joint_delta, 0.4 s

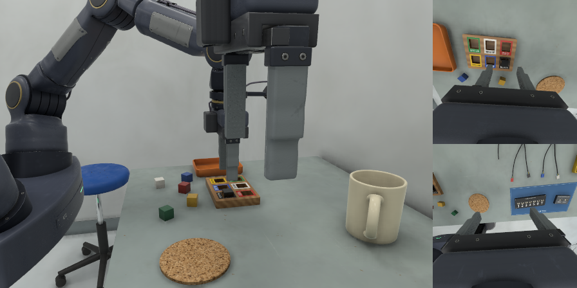R joints 1 18 -25 76 -11 79 -23, 448 -431 207, 0 0 -100, 0 -100 0, 110. L joints -39 61 -1 62 -16 70 45, 499 -125 72, 0 0 -100, 0 -100 0, 54. Torso joints 436. Camera 369 -672 269, 19 95 -25, 98 -19 -1

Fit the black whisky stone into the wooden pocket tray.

L484468503443508592492514
